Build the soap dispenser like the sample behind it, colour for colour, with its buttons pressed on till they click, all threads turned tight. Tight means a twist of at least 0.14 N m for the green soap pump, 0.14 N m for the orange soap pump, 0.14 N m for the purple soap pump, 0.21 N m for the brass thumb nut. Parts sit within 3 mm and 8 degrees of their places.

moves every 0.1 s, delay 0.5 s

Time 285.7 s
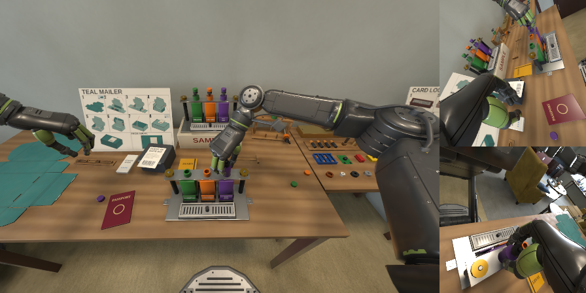C544 R506594324500600499425499434023t515526624i524564625m506565625r490543556l478542551e586544305 L401573323500600501412501453014t515468624i523439626m507439625r490460566l479461559e367552246 E500543

R500503499
R500504499
R501505499
R501505499
R501505499
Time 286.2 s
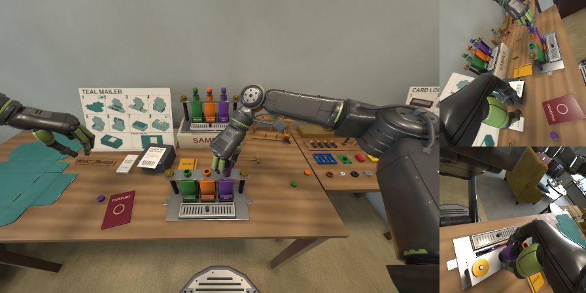C544 R507594324500600499425499434023t515526624i524564625m506565625r490543556l478542551e586544305 L401573323500600501412501453014t515468624i523439626m507439625r490460566l479461559e367552246 E500543

R501503499
R501501499
hold
hold
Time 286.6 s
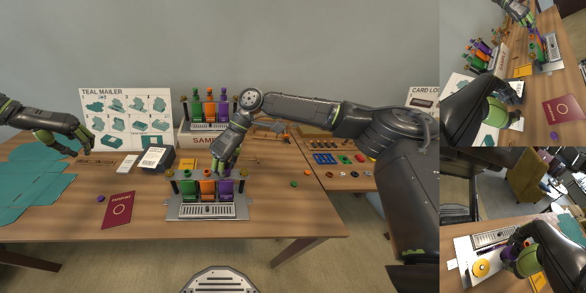C544 R506596324501600499425500434023t515526624i524564625m506565625r490543556l478542551e586545306 L401573323500600501412501453014t515468624i523439626m507439625r490460566l479461559e367552246 E500543

R501500499501522500500e518493491
R502500499502544501500
R502500499502550501500e532479479
R501500499501548501500e520467480
R501500499500541501500
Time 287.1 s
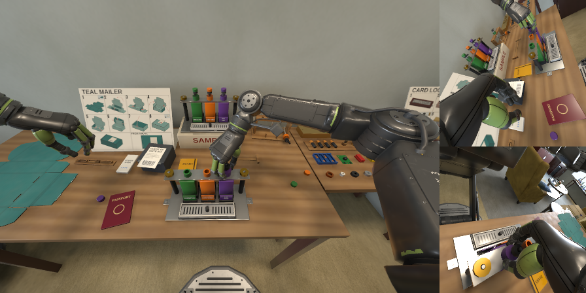C544 R506597324501600499425500434023t515526624i524564625m506565625r490543556l478542551e585546306 L401573323500600501411501453014t515468624i523439626m507439625r490460566l479461559e367552246 E500543

R501500499500533500500e500464487
R501500499500529500500
R502500499500528500500
R502500498500528500500e488475494
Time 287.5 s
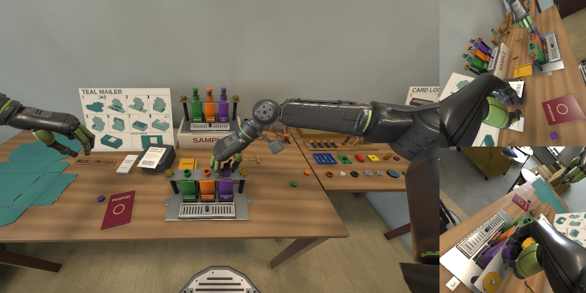C544 R506597324500600501401501487023t515527624i524564625m507565625r490543556l478542551e596540300 L401573323500600501412501453014t515468624i523439626m507439625r490460566l479461559e367552246 E500543

R501500498499528500500e493493501
R501500499499528500500e496505506
R502500499500530500500
R501500499500537500500
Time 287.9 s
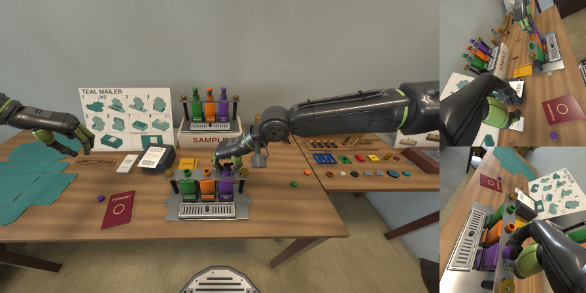C544 R506597324500600501407500537023t515527624i524564625m507565625r490543556l478542551e597525293 L401573323500600501411501453014t515468624i523439626m507439625r490460566l479461559e367552246 E500543

R500500499500544499500
R501500498500549499500e456490515
R501500499500552500500
R501500499500553500500e446493511
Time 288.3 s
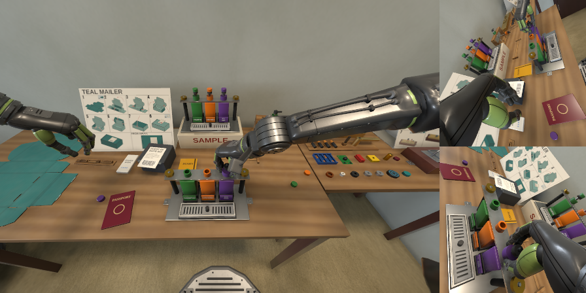C544 R506597324500600500426500567023t514527624i524564625m507565625r490543556l478542551e594520293 L401573323500600501412501453014t515468624i523439626m507439625r490460566l479461559e367552246 E500543

R501500498500553499500
R501500498499554499500
R500500498499554500500e457506507
R500500498500553500500
